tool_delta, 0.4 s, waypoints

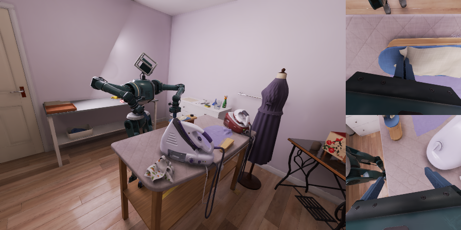R -203 414 1081, 44 80 41, 68 0 -73, 110. L 57 523 1364, 1 100 0, 87 -1 50, 2. Base. Camera 1536, 3 34 94, 100 -8 0

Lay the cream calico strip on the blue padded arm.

R500500500 L500500504500500500498
